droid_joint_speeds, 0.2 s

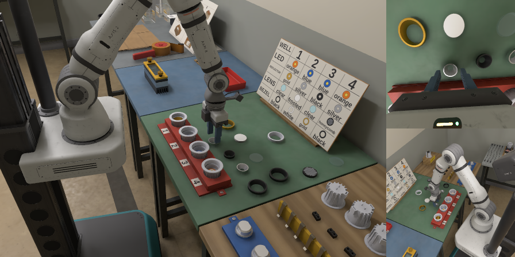R joints 1 34 125 0 21 -12, 486 -10 38, 1 0 -100, 19 -98 0, 49. Torso joints 490. Base. Camera 208 -900 727, 18 80 -58, 98 -22 1

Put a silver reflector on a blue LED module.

[0.00, 0.11, 0.00, 0.00, -0.11, 0.00, 0.56, 0.000, 0.000, 0.000, 0.00]
